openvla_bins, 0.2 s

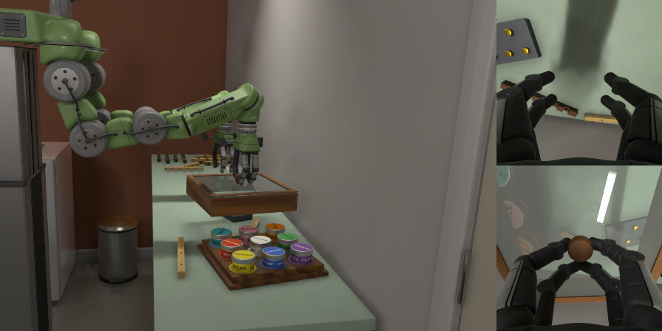R -10 44 1444, -4 98 20, -38 -21 90, 18, tips 19 -16 145, 18 18 145, -18 5 146, -18 -4 146. L -100 5 1809, -5 98 21, -38 -22 90, 67, tips 19 41 147, 18 -41 147, -18 -41 147, -18 41 147. Base. Camera 515, 4 -98 -21

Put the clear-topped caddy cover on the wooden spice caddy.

128 128 128 128 128 128 6 128 128 128 128 128 128 128 128 128 128 128 128 128 128 128 128 128 128 135 128 128 128 128 128 128 128 128 128 128 128 128 131 86 128
